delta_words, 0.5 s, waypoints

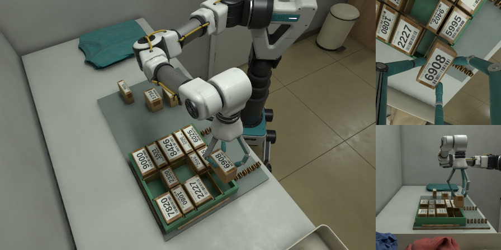R 105 701 361, 6 99 -8, 85 -1 52, 56, tips 0 -32 201, 30 19 200, -30 19 200. Base. Camera 875, -1 82 57, 100 1 0

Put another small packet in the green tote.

R right 3 down 38 near 4 cw 1 close 15t500524494i485482495m515482495 B500500500
